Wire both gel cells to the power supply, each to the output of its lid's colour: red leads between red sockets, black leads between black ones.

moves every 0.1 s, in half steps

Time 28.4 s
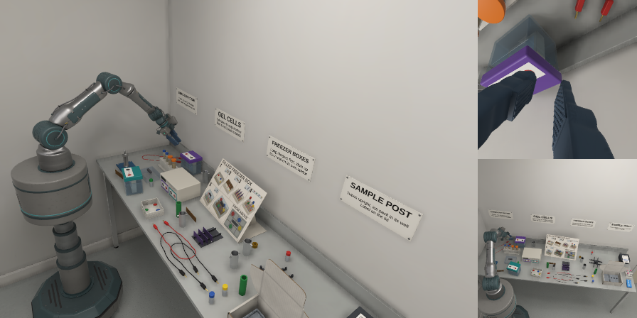C527 R415717733558580512515475595026e329604668

B506541500
B504530500
B503518500
hold
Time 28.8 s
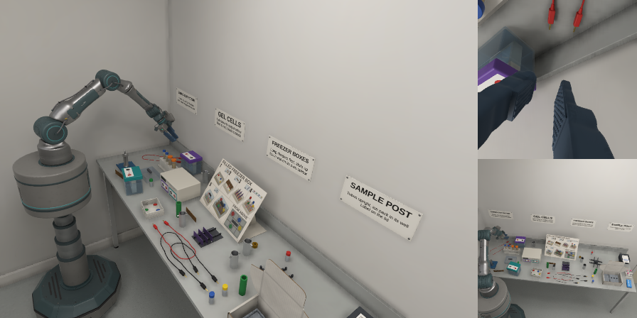C527 R409717745558580512515475595026e322604681

hold
hold
hold
hold
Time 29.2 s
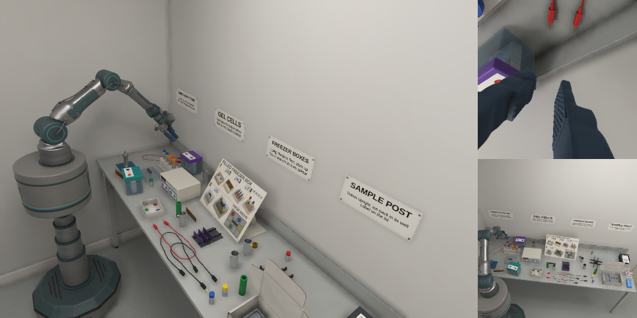C527 R409717745558580512515474595026e322604681

hold
hold
R501506502
R503518508501500502500
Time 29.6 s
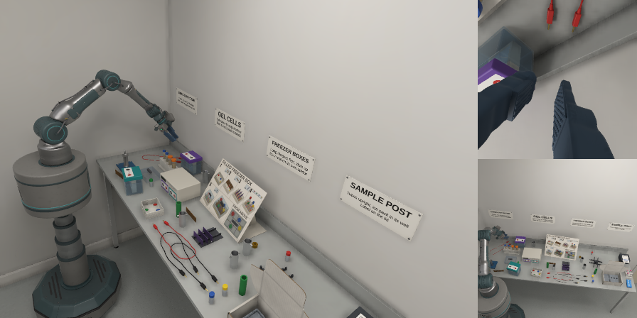C527 R409718745558580512515474595026e323604681

R506536517
R508550525501498502500
R511570532501498504500
R513580538502498506500
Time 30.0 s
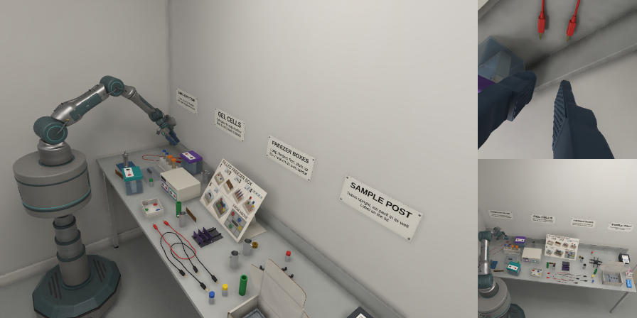C527 R410727750557581512515475596026e326615686

R512586538502498506500
R509582533503498503500
R505570523503498501500
R503556516503498501500
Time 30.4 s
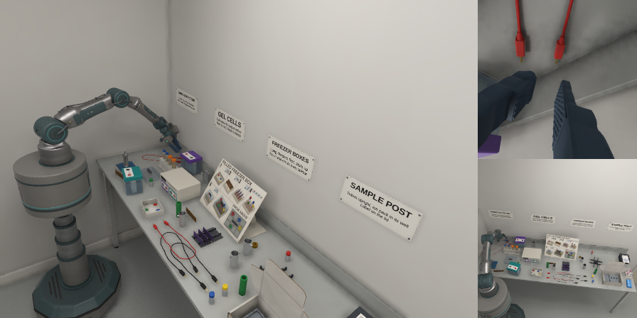C527 R413747758553584513516475596026e330633692

R502538508
R501522502
R499506498
hold
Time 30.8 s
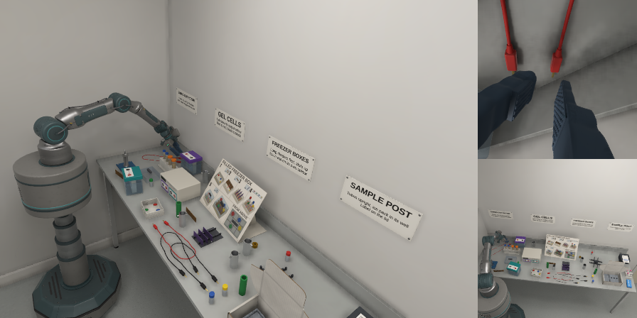C527 R414753760553584514515474595026e331639693

hold
R497504499500498500500
R499512503500496500500
R500524506500494500500
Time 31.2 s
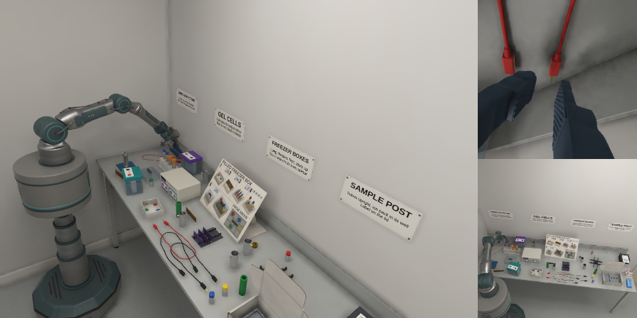C527 R414755761553584515514474596026e331641693

R500532508502492499500
R498534507
R499528504500496500500
R498522501
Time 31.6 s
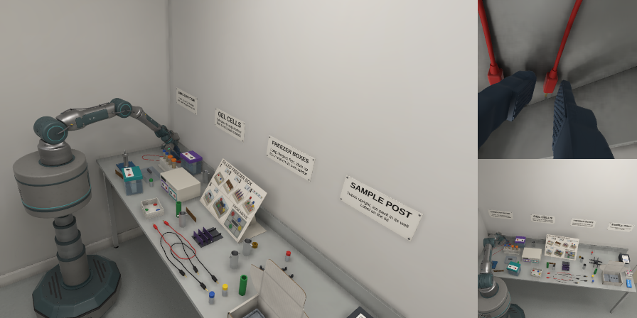C527 R414762763552584517510474596026e332648694

R499516496
R499510496
R499508496502498500474
hold
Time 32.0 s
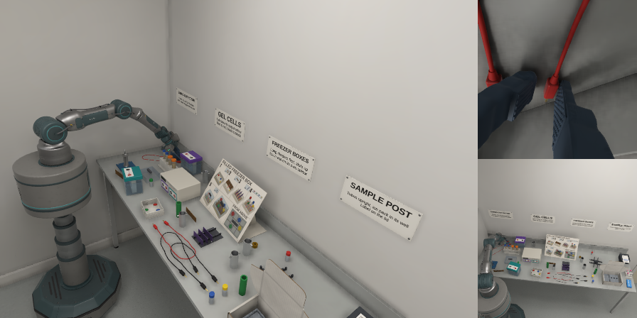C527 R414764763552584518509474596025e332650694

hold
R500504500
hold
R498498499
R498490499
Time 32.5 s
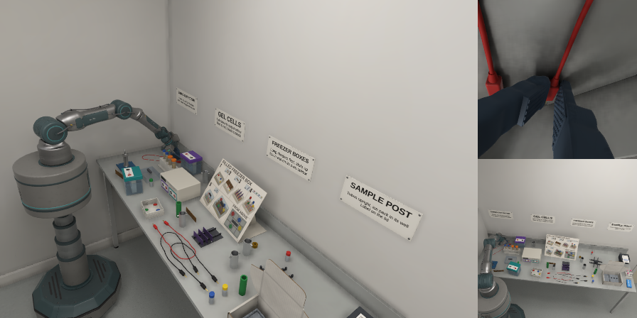C527 R414765763552584518509474596011e332651694

R498472499
R499452496
R499440494
R499442494
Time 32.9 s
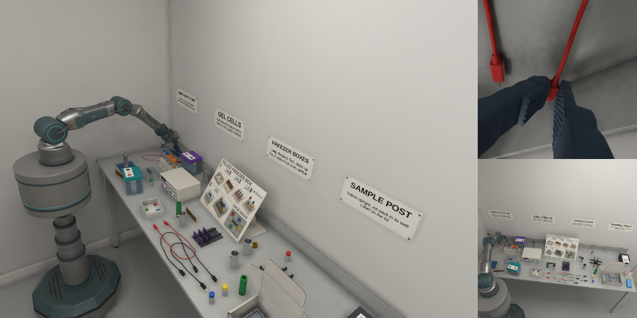C527 R414757763552584519508474596011e331643693

R497462497
hold
R499498496
hold
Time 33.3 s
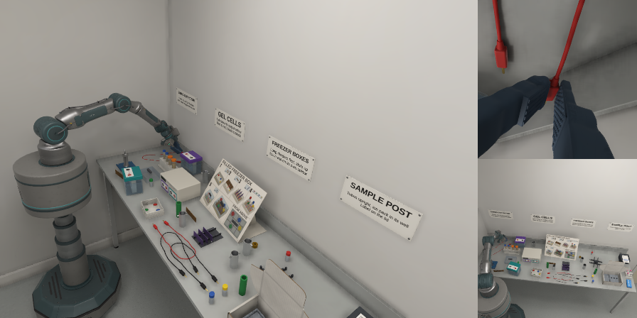C527 R414753763552584518509474596011e331640693

R499494496
R497490495
R495488495498502500500
R493482496496502501500
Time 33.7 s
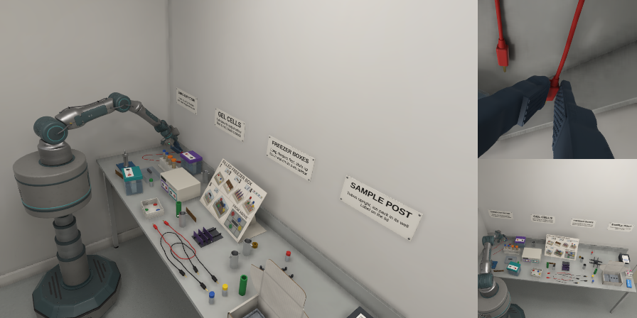C527 R413752763552584517509474596011e331639693

R490476494496500501500
R488468493496500501500
R486460493494502501500
R484454493492502502500
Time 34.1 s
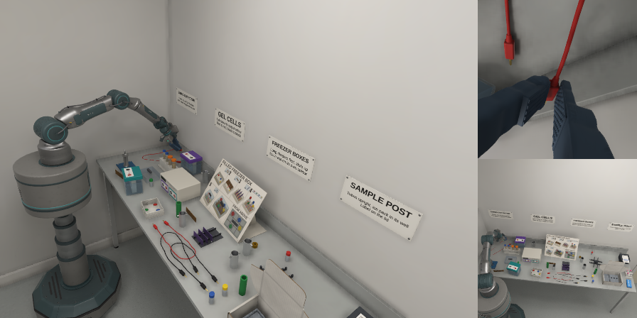C527 R412747762551585515509477597011e329634693

R484448491492502502500
R481442490492500502500
R479434490492500502500
R477428488493500504500
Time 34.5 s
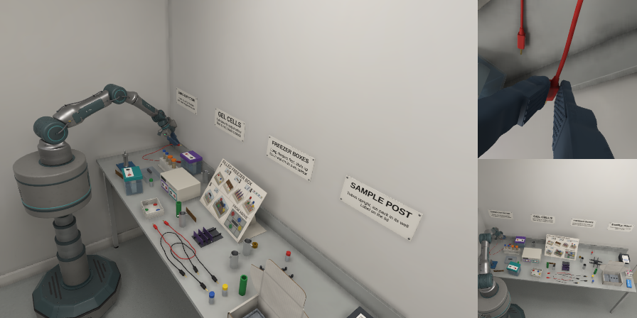C527 R408736761551586510510483598011e325625692

R477420488493500504500
R477414488493500505500
R477408488493500505500
R479402485493500505500
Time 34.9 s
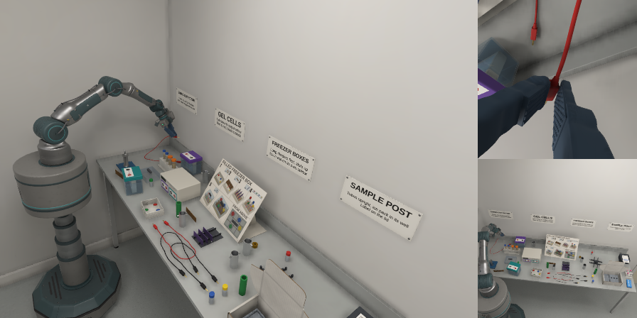C527 R404719759548588505510488599011e321613689

R479400485495498505500
R484398486497496505500
R488396488501496504500
R494394489502496502500
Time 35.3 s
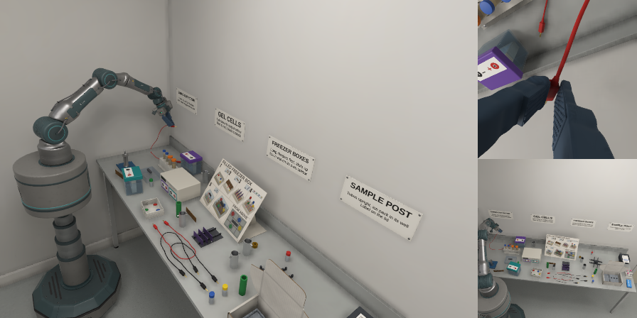C527 R400695757545589504508491599011e317601683

R499396488502494502500
R503396490504492500500
R507394491508492497500
R511392493508492495500
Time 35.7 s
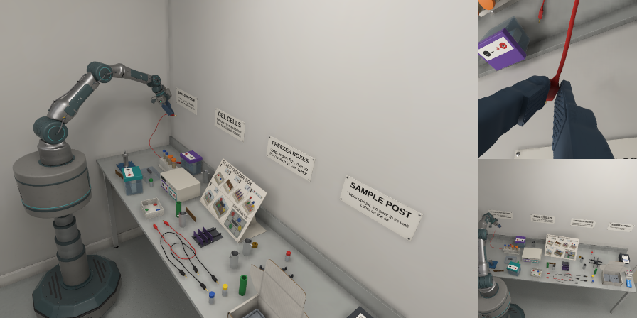C527 R400676756545589508504489599011e313592676

R517392492510492495500
R523392492510492493500
R527392490511490489500
R526390492511490487500
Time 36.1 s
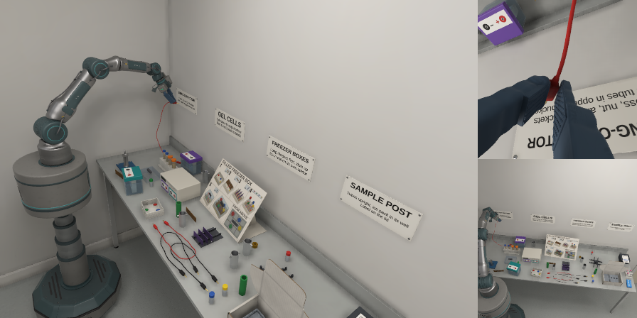C527 R405650755549585519495481598011e312585670

R526390493511490485500
R528388493511490483500
R528388493511488483500
R528388493511488482500
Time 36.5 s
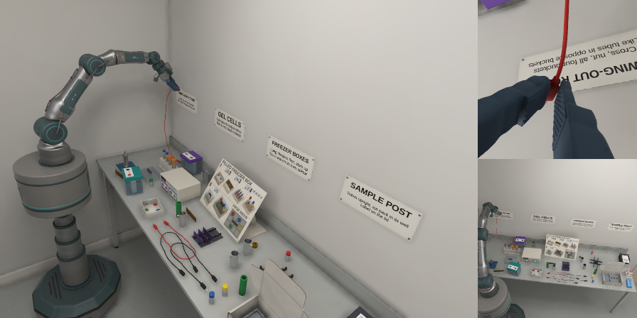C527 R411627754556578529485475596011e310581664

R530388493511488480500
R528390493510490478500
R528390492510490476500
R526392486508490474500
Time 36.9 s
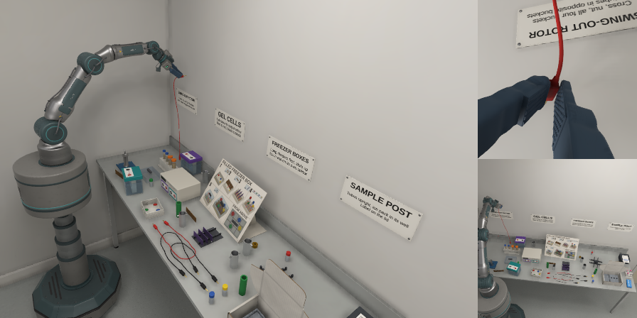C527 R418604753564566539473471592011e310578660

R524398478504492476500
R524406470502494476500
R524414464500494478500
R525422455496496478500
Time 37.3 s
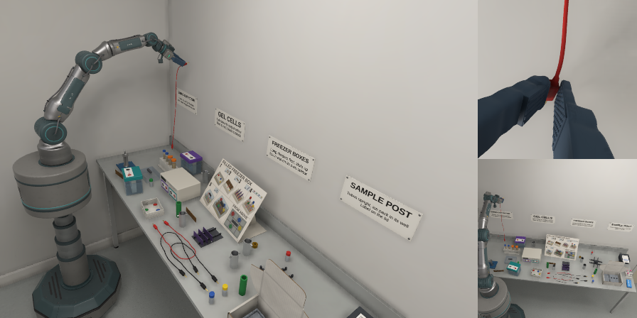C527 R423584748572554544463475590011e310576656

R524430449493498480500
R524438443491498481500
R524446438490500483500
R526456431486502484500
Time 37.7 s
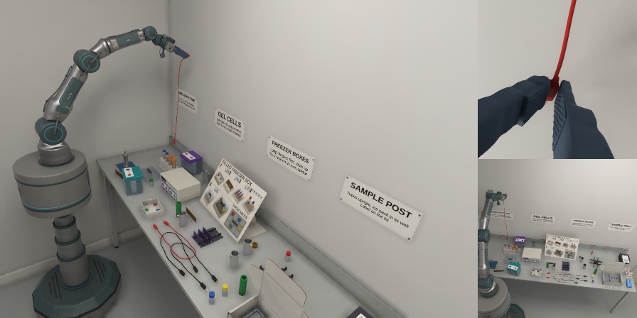C527 R429570737578546542459487590011e309574652

R526464425482504487500
R527472418480504489500
R527480412478506491500
R525490404475508492500
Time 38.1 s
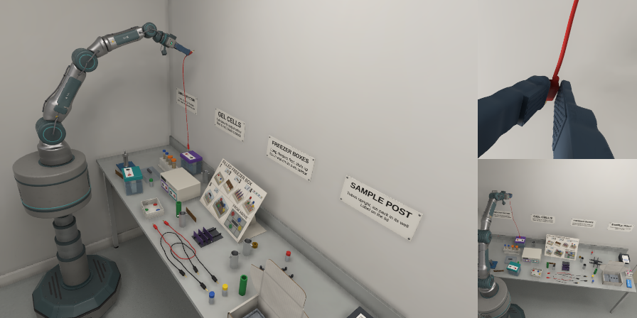C527 R435565720583545534461504592011e309572646

R522498401471508494500
R519502399472508496500
R516506399473510499500
R513506405473510500500
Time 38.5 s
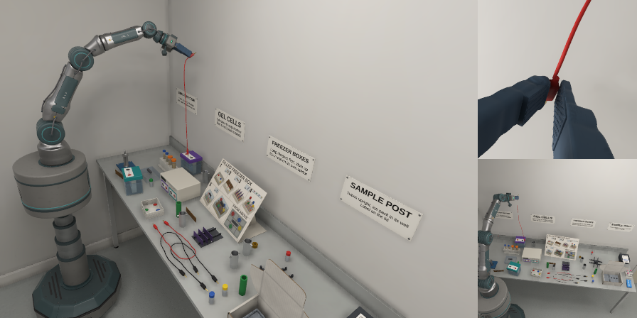C527 R440565701586547522465521591011e308569640

R512508412475508501500
R509506421477508500500
R507504428479508501500
R506502437482506500500
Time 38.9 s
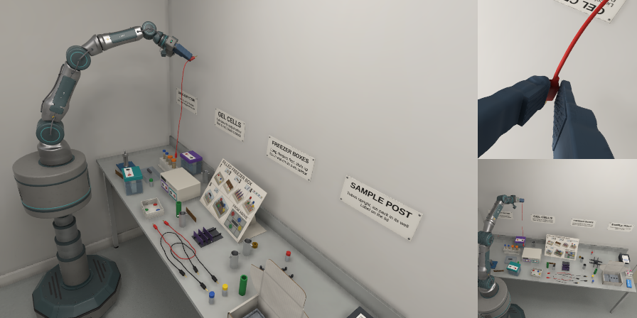C527 R443567683586550508470537588011e307568636

R505502444483504501500
R504502448484504500500
R504502456487504500500
R502500466490504500500
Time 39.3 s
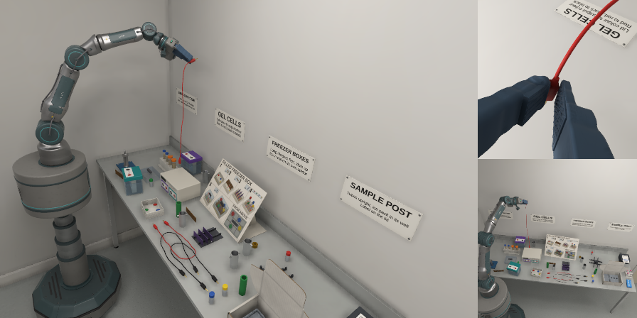C527 R445568670586551499473548583011e307567634

R499498473490504500500
R498498481
R498498487496500498500
R497496492497500500500
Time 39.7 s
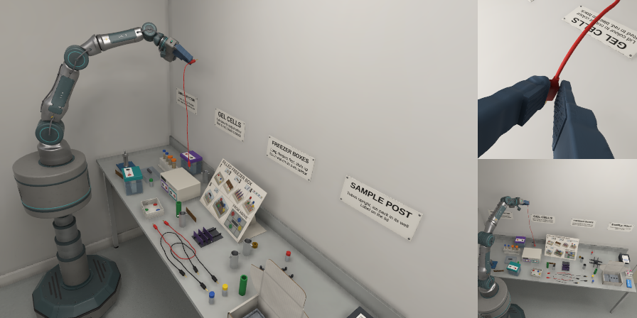C527 R445568666586550495474553581011e306567633

hold
hold
hold
hold
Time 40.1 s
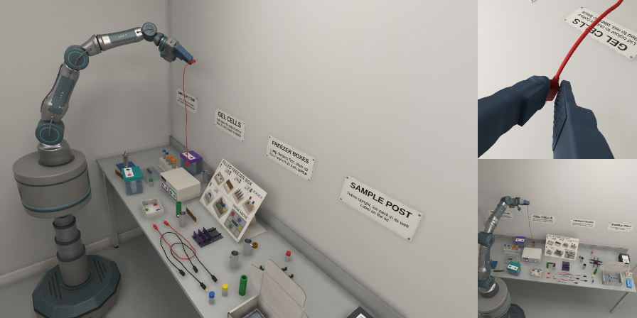C527 R446568665586551494474553581011e307567633

hold
R493496500
R491496502
hold
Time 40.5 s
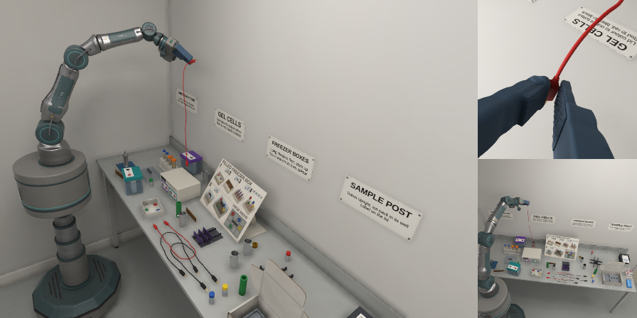C527 R445568665586551494474553581011e306567633

R496498501
hold
hold
hold
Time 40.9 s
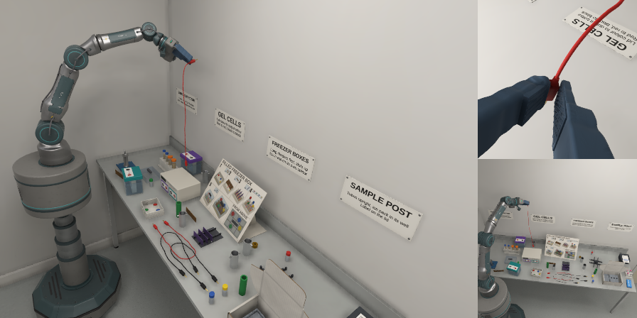C527 R445568666586551494474553581011e306567633

hold
hold
hold
hold
